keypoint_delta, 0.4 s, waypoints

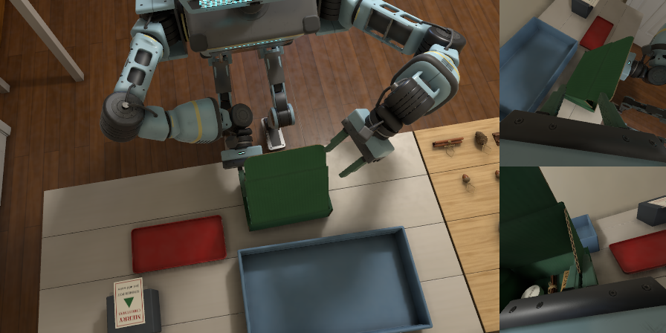R -44 991 310, 13 28 -95, -99 4 -13, 3. L 172 820 332, -55 79 -26, -44 0 90, 60. Base. Camera 1104, -4 93 36, 100 4 0

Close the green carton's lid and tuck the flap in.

R500501499503501501494501500 L398515454517505548473505534 B500500500
